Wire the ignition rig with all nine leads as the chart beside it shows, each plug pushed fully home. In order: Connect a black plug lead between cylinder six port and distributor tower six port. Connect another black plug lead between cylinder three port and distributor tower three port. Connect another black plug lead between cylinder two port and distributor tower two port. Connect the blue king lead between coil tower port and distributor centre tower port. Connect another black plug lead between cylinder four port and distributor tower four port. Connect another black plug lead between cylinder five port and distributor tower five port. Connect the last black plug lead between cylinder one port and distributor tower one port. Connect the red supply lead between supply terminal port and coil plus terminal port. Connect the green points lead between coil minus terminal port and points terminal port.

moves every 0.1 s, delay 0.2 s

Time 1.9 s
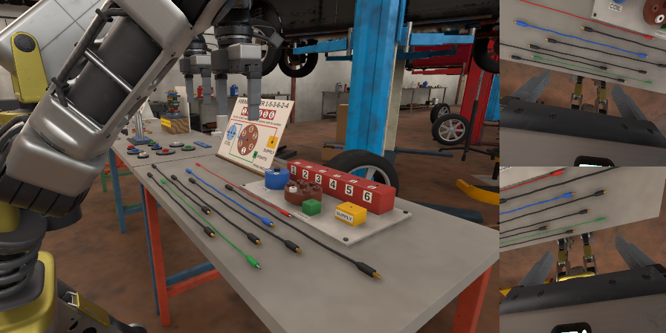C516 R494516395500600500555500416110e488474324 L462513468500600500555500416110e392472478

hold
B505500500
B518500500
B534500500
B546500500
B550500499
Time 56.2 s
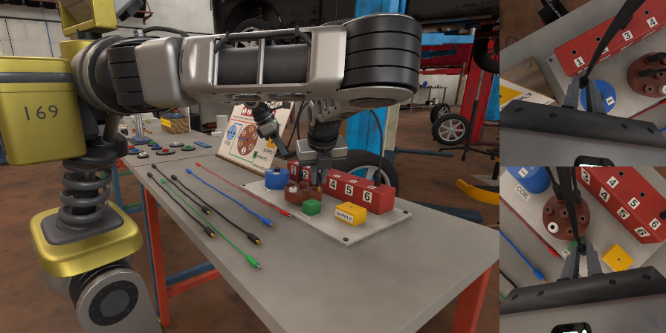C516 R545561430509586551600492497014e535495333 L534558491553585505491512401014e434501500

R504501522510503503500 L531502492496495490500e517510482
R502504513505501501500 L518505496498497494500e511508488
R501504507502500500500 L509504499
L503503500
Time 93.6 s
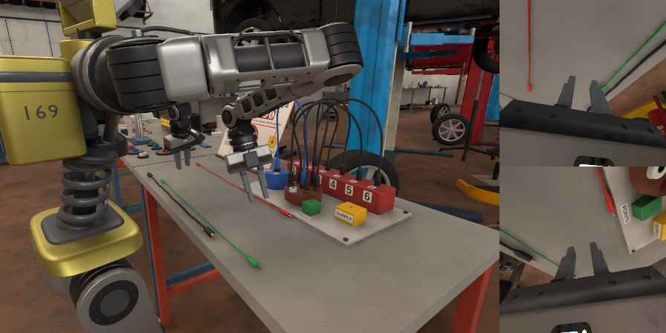C516 R505570417524595480595481524027e535489378 L439572499491595530430515430027e383496514

R454503482476489499500 L444501529513507519500e475502494
R458504484478490499500 L448502526512507518500e474505492
R467506487483492498500 L459504520510505514500e479508493
R477508491488494499500 L471506514507503511500e487507496
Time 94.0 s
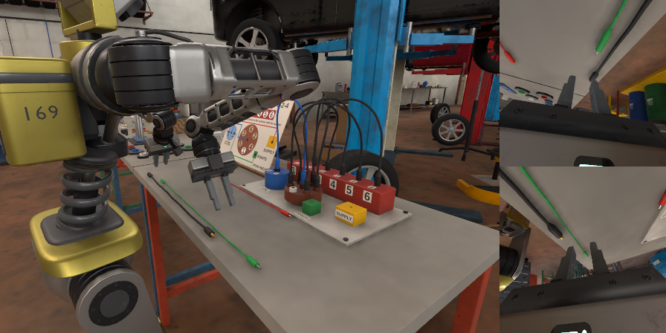C516 R485572409532582453589491545027e524495402 L414572512471582549420507440027e371496512

R488508495493497500500 L484506508504502507500e493506498
R496506499 L494505504e498507498
R499503500 L499503501e500503500
R499501500500500500500
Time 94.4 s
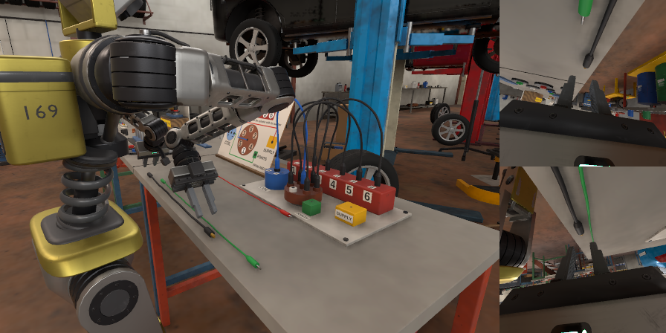C516 R474575405538571441584500554027e513503413 L401575519462571559416500446027e364499510

R500500500
hold
R501502500500500500497 L499502500
R502508498 L498508500
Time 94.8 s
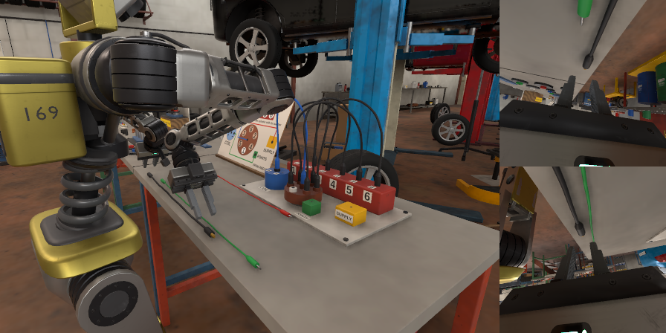C516 R474575405538571441584500554027e512504413 L401575519462571560416500446027e364500510

R502515497 L497515500
R502518497 L498518500e504511500
R501518498 L499518500e502511500
R500515500 L499516500
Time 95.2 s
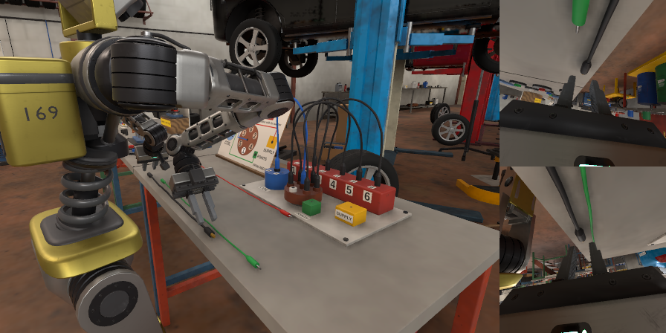C516 R474580404538571441584500554024e512506413 L400580519461570560416500446027e365501510

R500512500 L500512500
R500508500 L500507499
R500505500 L500504499
hold
